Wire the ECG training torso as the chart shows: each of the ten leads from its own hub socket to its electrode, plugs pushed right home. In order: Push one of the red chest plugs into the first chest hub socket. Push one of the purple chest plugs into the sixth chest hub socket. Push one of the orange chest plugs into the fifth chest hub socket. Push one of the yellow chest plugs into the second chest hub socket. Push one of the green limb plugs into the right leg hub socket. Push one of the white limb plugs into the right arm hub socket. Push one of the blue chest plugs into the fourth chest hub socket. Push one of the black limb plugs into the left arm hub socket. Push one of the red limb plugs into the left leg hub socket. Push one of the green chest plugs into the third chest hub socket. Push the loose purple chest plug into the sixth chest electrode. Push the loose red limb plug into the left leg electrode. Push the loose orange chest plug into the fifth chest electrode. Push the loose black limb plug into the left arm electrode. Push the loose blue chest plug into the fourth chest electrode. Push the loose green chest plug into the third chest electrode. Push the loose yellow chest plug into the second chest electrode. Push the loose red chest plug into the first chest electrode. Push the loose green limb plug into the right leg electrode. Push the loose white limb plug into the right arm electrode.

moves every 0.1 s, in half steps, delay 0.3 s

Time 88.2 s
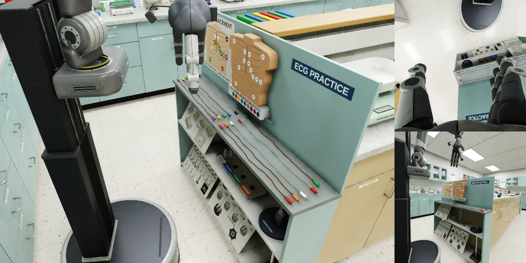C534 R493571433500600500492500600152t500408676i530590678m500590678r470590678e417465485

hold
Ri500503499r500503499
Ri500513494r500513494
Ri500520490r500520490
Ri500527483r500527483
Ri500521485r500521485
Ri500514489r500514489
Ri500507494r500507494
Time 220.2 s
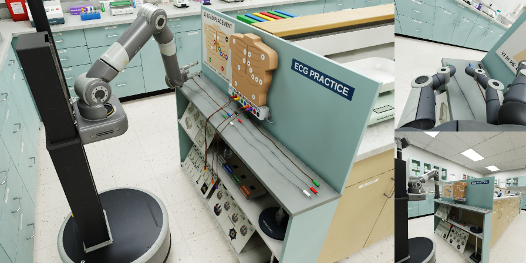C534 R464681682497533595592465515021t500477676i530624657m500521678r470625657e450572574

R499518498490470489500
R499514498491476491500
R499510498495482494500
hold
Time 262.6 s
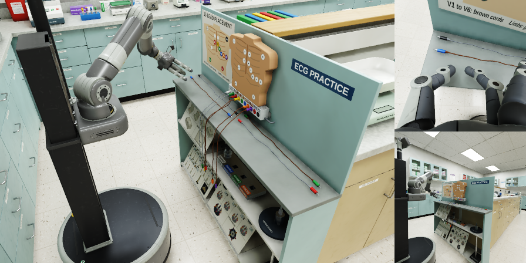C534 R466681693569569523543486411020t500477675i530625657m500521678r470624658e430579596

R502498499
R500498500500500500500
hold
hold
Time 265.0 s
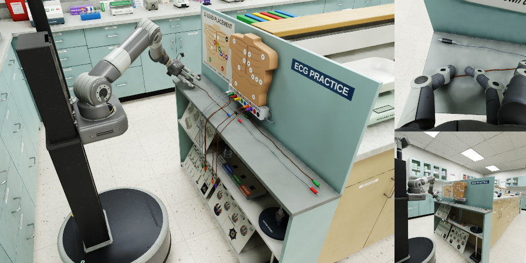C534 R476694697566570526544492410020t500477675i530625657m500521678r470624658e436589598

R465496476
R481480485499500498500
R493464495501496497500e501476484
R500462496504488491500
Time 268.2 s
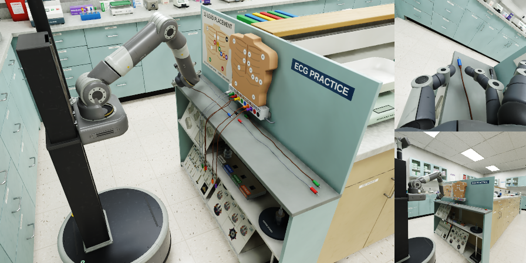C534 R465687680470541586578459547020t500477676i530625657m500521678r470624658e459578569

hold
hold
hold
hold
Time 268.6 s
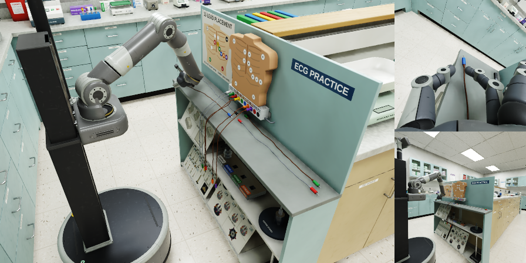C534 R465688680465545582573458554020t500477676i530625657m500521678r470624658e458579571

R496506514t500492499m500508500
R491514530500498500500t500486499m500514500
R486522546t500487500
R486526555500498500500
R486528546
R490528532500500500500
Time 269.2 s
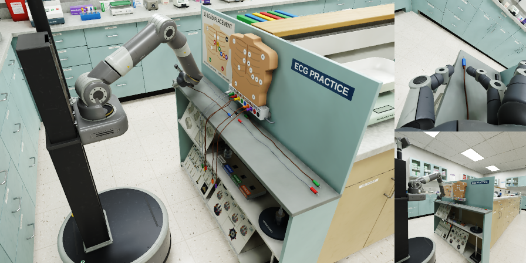C534 R464690684465545582572458555038t500469676i530625657m500530678r470624658e457583575

R497526515
R497524504
R490516489
R482504482
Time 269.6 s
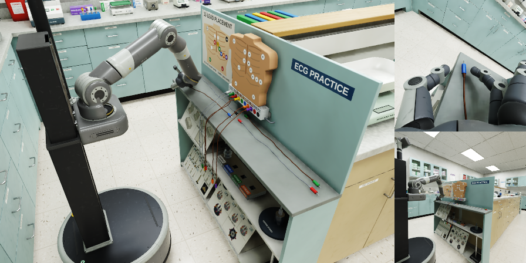C534 R461696693463545581572458556048t500463676i530625657m500535678r470624658e457590580

R477498478e494482497
R478498480
R487500489500498500500
hold
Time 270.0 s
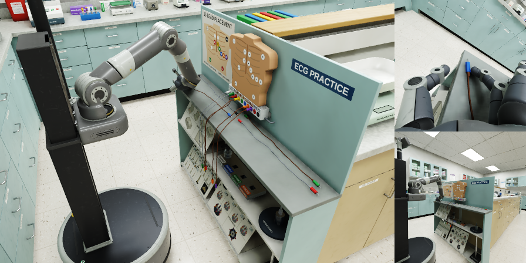C534 R458699690464545582572458555048t500463676i530625657m500535678r470624658e457589580

R505498504
R508494507
hold
hold
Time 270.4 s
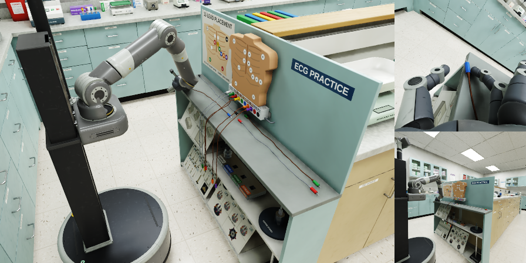C534 R456699689463545581572458556049t500463676i530625657m500535678r470624658e457588580

hold
R504496503t500509500m500492500
R507494505t500512500m500488500
R508492507500498500500t500512500m500488500
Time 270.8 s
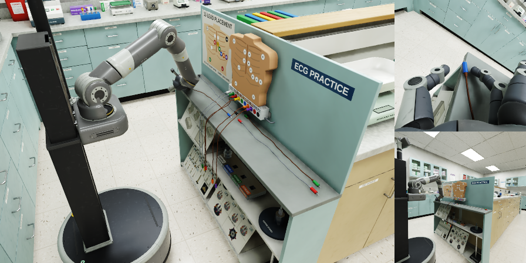C534 R457699690463545581571458556049t500463676i530625657m500535678r470624658e457588580

R507494505t500504499m500495499
R506496503t500513496i500497502m500482494r500498501
Rt500503499i500499500m500496499r500501499
Rt500511497i500498502m500484495r500499501
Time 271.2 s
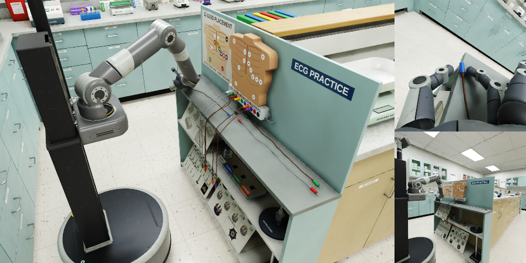C534 R459697691462545581571458557026t500474676i530625657m500523678r470624658e457589580

Rt500517493i500493506m500477489r500498502
Rt500516494i500492506m500478490r500493505
Rt500494503i500503497m500510505r500504496
Rt500493503m500512505
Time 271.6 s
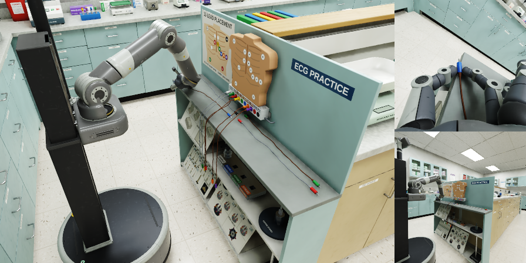C534 R459697691462545581571458557006t500483673i530619662m500512674r470620662e457589580

R499500498t500492503m500513504
R495500498t500496501m500505501
R492500497t500499500m500499500
Rt500501499m500497499
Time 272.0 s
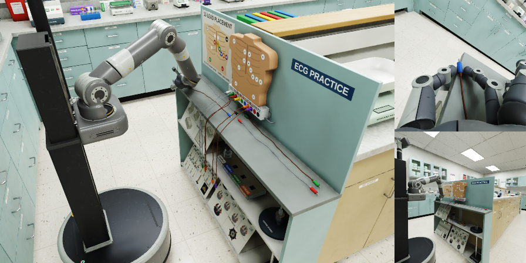C534 R459697691462545581571458557021t500477676i530623658m500522679r470623658e457589580

R499498498
Rt500501500
hold
hold
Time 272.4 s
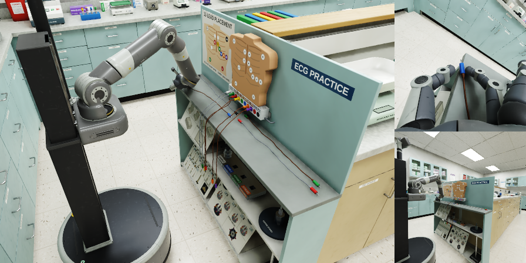C534 R458697690462545581571458556021t500477676i530624657m500521678r470624657e457588580

Rt500504500m500496500
R500500500t500505500m500495500
Rt500505500m500495500
Rt500505500m500501500
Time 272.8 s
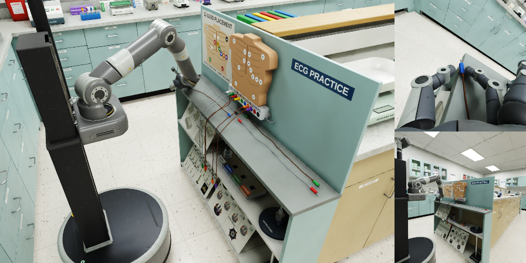C534 R458697690462545581571458556019t500478676i530624657m500520678r470624657e457588580

Rt500505500m500501500
Rt500505500
Rt500505500
Rt500505500
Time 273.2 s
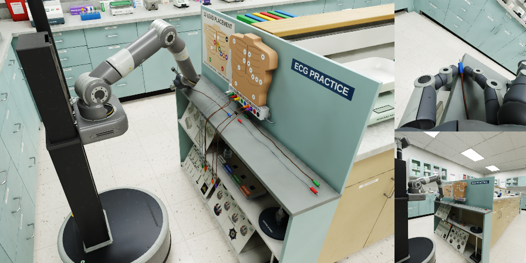C534 R458697690462545581571458556012t500484676i530624657m500519678r470624657e457588580

Rt500505498m500490497r500499501
Rt500512494i500494505m500476490r500494505
Rt500518490i500493506m500466483r500493506
Rt500519490i500492506r500492506
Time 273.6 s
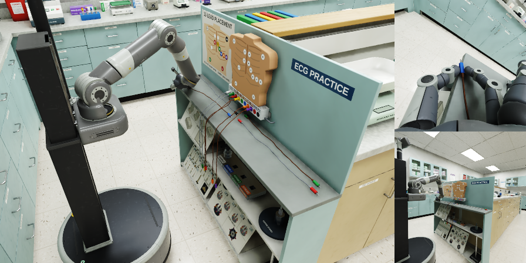C534 R458697690462545581571458557008t500488676i530624657m500519679r470624657e457588580

Rt500520489i500492506m500467483r500492506
Ri500492506r500492506
Rt500520490i500492505r500492505
Ri500492505r500492505
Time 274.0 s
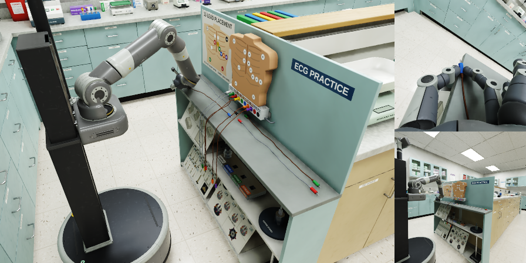C534 R458697690462545581571458557004t500489675i530615664m500516678r470615664e457588580

Ri500492505r500492505
Ri500492505r500492505
Ri500492504r500492504
Ri500493503r500494503
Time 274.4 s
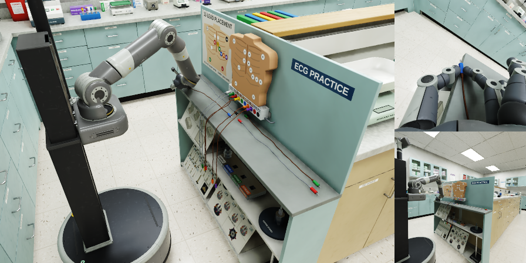C534 R458697690462545581571458557004t500489675i530605671m500516678r470605671e457588580

Ri500495502r500495502
hold
hold
Rt500510495m500483493
Rt500501500i500501500m500499500r500501500
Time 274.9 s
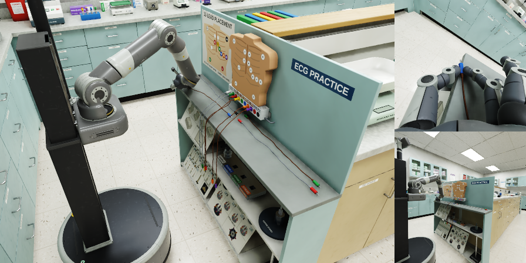C534 R458697690462545581571458557004t500489675i530596676m500516678r470596676e457588580

Rt500499500m500501500
Rt500498500m500502500
Rt500496499m500503499
hold
Rt500497500m500502500
Rt500495500i500512493m500500501r500513493
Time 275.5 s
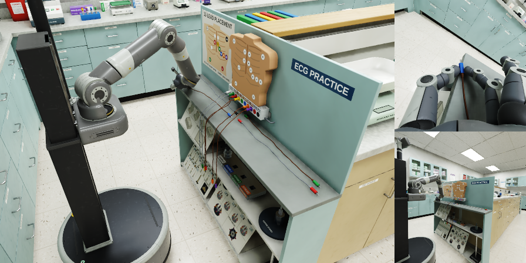C534 R458697690462545581571458556010t500486675i530597675m500519678r470597676e457588580

Rt500495501i500517490m500498501r500517490
R500502500i500521486m500498500r500516490
Ri500515490r500514489
Ri500510492r500511491
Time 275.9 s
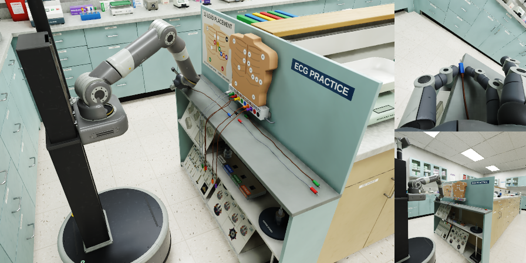C534 R458697690462545581571458556016t500481675i530607670m500521678r470607670e457588580

Rt500499500r500508494
hold
hold
Rt500495500i500501499m500504500r500500499
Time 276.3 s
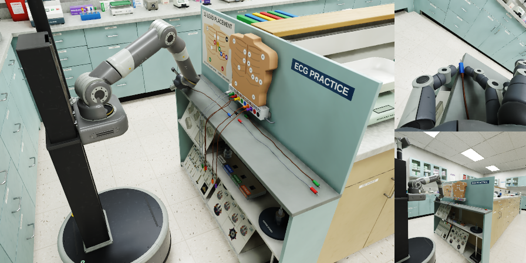C534 R458697690462545581571458556017t500479676i530621660m500520678r470621660e457588580

Ri500502499m500505500
Rm500504500r500502498
Rm500501500
hold
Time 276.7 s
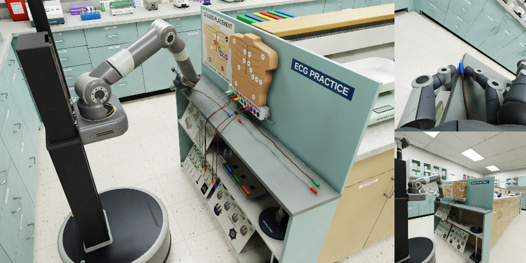C534 R458697690462545581571458556021t500477676i530623658m500521678r470622659e457588580

Rr500505496
hold
Rr500502498
hold
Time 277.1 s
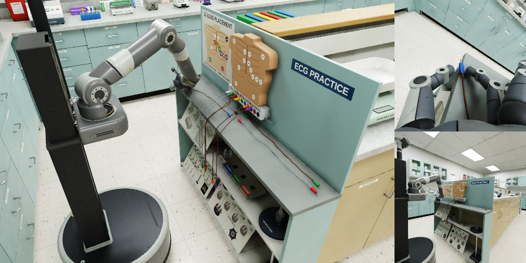C534 R458697690462545581571458557026t500474676i530625657m500524678r470622659e457588580

Rt500505500m500495500
hold
Rm500495500
Rt500505500m500495500
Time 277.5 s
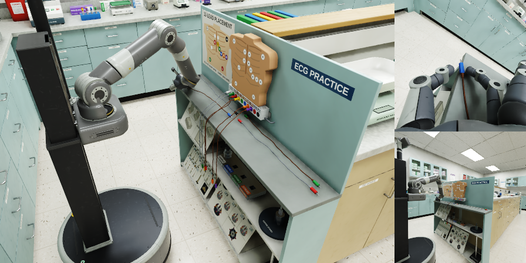C534 R458697690462545581571458556024t500475676i530625657m500523678r470625657e457588580

Rt500505500m500495500
Rt500505500m500500499
Rt500505500m500501499
R499500498t500505500m500501500
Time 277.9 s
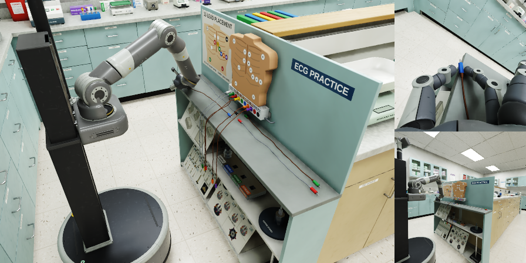C534 R458697690462545581571458556013t500481676i530625657m500517679r470625657e457588580

Rt500505500
Rt500504498m500493497r500499501
Rt500512494i500496503m500476490r500494505
Rt500518491i500492507m500468484r500493506
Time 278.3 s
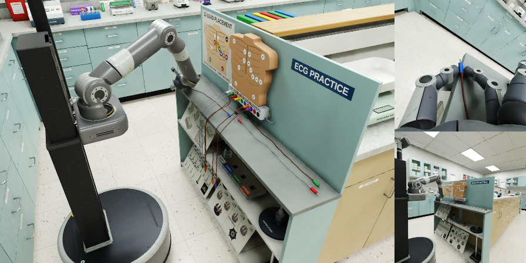C534 R458697690462545581571458556010t500486676i530625657m500519678r470625657e457588580

Rt500518491i500493506r500493506
Rt500520490i500492506m500469484r500492506
Ri500492506r500492506
Rt500521489i500492506m500468483r500492506
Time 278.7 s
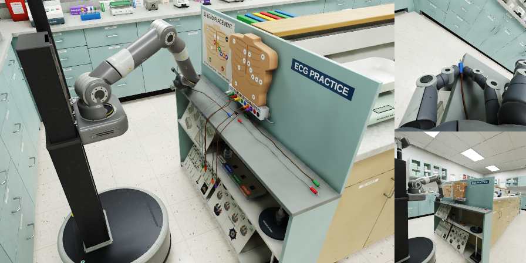C534 R458697690462545581571458557005t500487675i530619662m500516677r470619662e457588580

Ri500492505m500467483r500492505
Rt500522489i500494504m500466482r500492505
hold
Ri500496502m500465481r500494503
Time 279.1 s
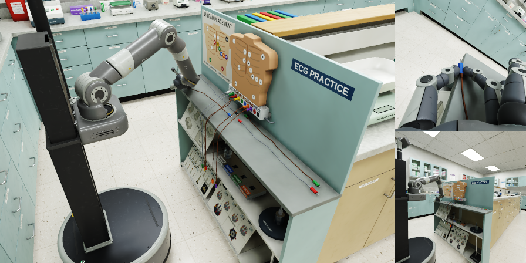C534 R458697690462545581571458557005t500487675i530607671m500516677r470607670e457588580

Rt500523488i500498501m500464480
Ri500498501m500463480r500496502
Rt500524487i500497501m500463479r500496502
R504490498502502499500t500525487m500462478r500496502
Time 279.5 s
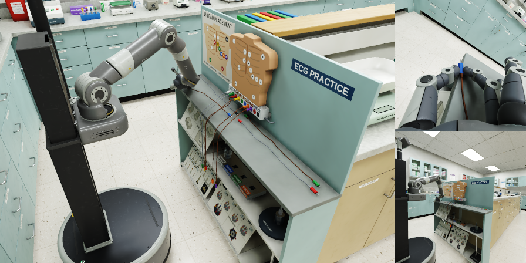C534 R458697690462545581571458557005t500487675i530603673m500516677r470600674e457588580

R512470496504506500500t500525486i500497501m500461477
R519444492505514502500t500526486i500496502m500460477r500497501
R526422489508520503500i500495502
R529408487510524502500
R532402488512526501500
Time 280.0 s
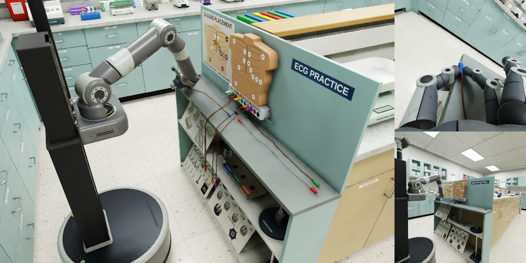C534 R460693690465543583573457553005t500487675i530600674m500515677r470597676e456583576

R530398489513526502500
R532398488513528502500e468434460
R532398488513528502500e461436464
R531400490513528502500e459442465
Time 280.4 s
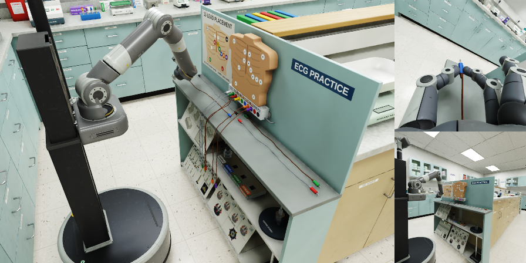C534 R467672687482536591582454535005t500487675i530595676m500515677r470595676e453568566

R533400489513528502500e455446467
R533398489513528502500e452448469
R533398489513528502500e448450473
R533398489513528502500
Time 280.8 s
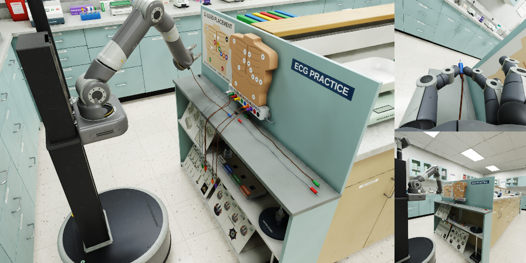C534 R474649685502528596588454512005t500487675i530595676m500515677r470595676e444555558

R531398490512528501500
R531398490512528501500
R531400490513528502500
R532398492513528502500
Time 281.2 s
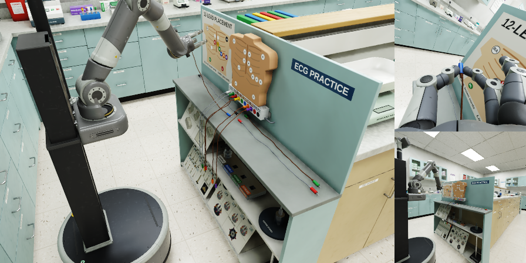C534 R482626682522519596589456489005t500487675i530595676m500515677r470595676e431544552

R528402492512526501500
R520412494509522500500
R512422498507520501500
R506430499507518501500
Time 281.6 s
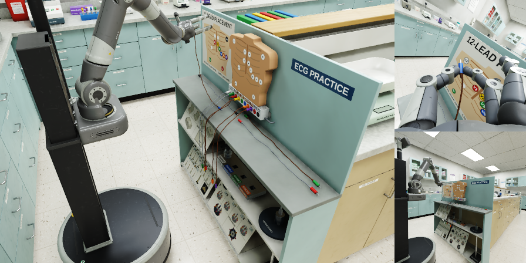C534 R490601680543510590584460464005t500487675i530595676m500515677r470595676e420538547

R503432501507516501500
R501432502507516501500
R497434499506516499500
R494436497506516499500
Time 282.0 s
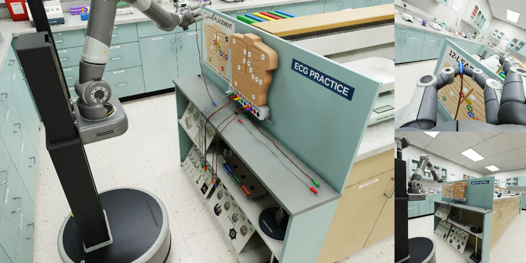C534 R493584679555506584579463451005t500487675i530595676m500515677r470595676e412535545

R486438487505516497500
R477444474502518495500
R461456455499520489500
R443474435496520484500
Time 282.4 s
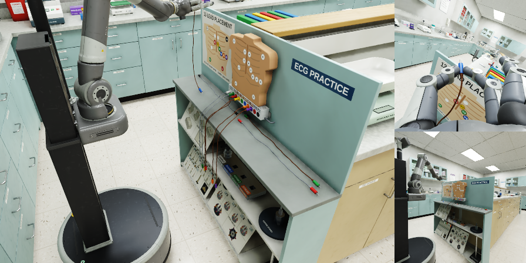C534 R492572679563503578573465442005t500487675i530595676m500515677r470595676e405533543

R434488422494520480500
R431492416493518479500
R431498416492520481500
R435504415491522482500
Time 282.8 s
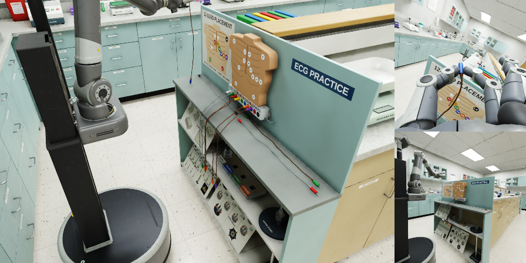C534 R482564667573497568561458433005t500487675i530595676m500515677r470595676e394530533

R451524415491522487500
R480550418493526495500
R505570427492528502500
R519582438492528506500
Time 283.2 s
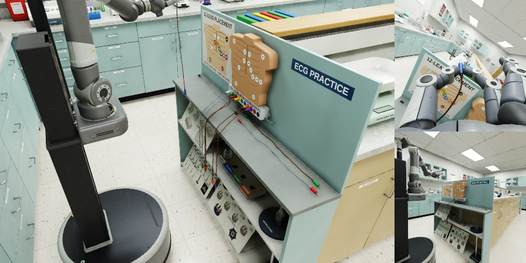C534 R467564648581490558544446428005t500487675i530595676m500515677r470595676e385529521

R527586440493528508500
R531588443494528510500
R529586444494528510500
R529586444494528510500
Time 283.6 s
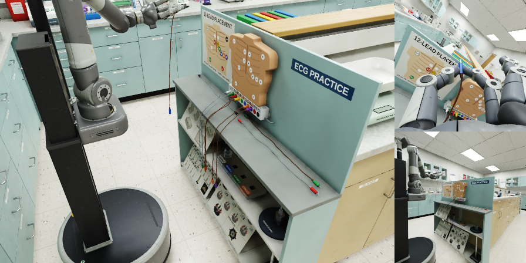C534 R469579632591495541531443424005t500487675i530595676m500515677r470595676e386529524

R531586443494528510500
R533588442494528510500
R531588443494528510500
R531586443494528510500
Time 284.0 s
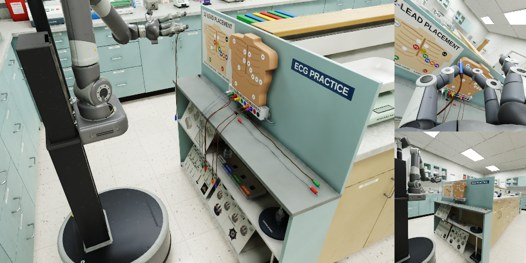C534 R475598618598503522520441422005t500487675i530595676m500515677r470595676e393530533

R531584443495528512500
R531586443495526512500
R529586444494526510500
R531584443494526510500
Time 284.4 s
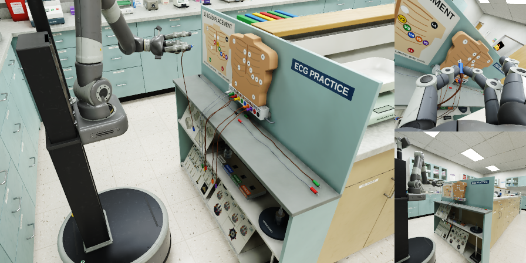C534 R482618605599512501508439421005t500487675i530595676m500515677r470595676e402533546

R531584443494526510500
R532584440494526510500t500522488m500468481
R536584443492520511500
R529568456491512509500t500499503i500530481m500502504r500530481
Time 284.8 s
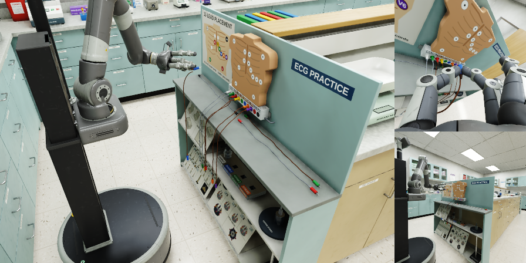C534 R489637592596519481497436424000t500492673i530595676m500508674r470595676e413540559

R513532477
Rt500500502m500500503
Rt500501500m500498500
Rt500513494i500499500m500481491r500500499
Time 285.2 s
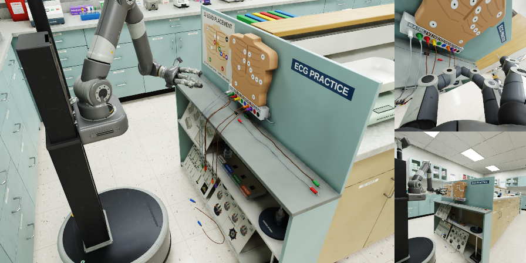C534 R496653581592523467491431428000t500490675i530612667m500510677r470611668e421547567

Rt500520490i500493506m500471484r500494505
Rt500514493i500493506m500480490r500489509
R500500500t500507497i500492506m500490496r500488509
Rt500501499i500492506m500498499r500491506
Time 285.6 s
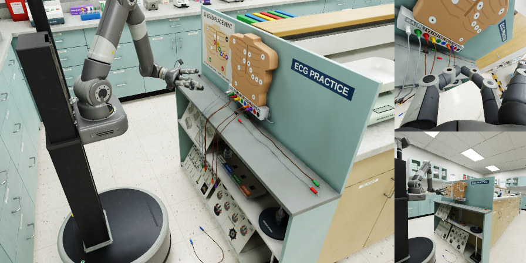C534 R496653581592523467492431428000t500491676i530622659m500509678r470621660e421546566

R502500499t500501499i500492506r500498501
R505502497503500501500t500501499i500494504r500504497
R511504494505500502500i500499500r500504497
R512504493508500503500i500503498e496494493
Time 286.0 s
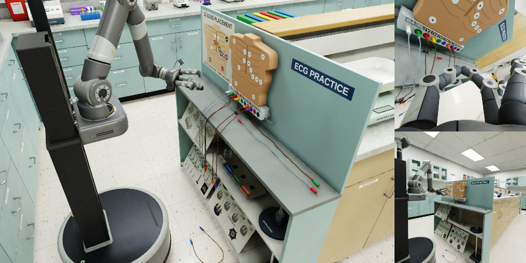C534 R496653581592523467492431428000t500491676i530613667m500510678r470607671e421546566

R514506493511500503500i500501499m500497499e492492493
R517506493512500505500i500499500e494492489
R522508491513500507500i500501499r500499500e497492486
R524510490514500506500i500500499e496492484
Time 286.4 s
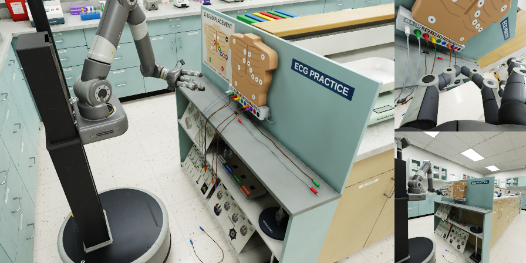C534 R498654580591526468493434425000t500490676i530612667m500510678r470611668e421545565

R524510490515500508500e494490480
R526510489516498510500i500499500e493488479
R527510486516498510500i500501500e492486477
R527510486519498510500e491486475
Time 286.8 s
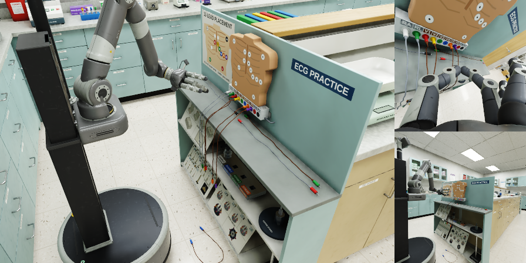C534 R503656578590533471495442419000t500490676i530610668m500510678r470610668e420544562

R525510487520496512500e491484473
R522510486518496513500e490484472
R519510488519496515500e489486470
R516508492522496516500e486484469
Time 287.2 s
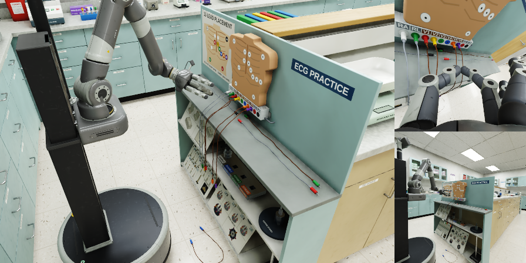C534 R509659575587543477500453411000t500490676i530611668m500510678r470610668e419541557

R512504493523496517500e483482468
R507502496523494517500e482484466
R500502500524494517500e480484466
R493500504525494518500
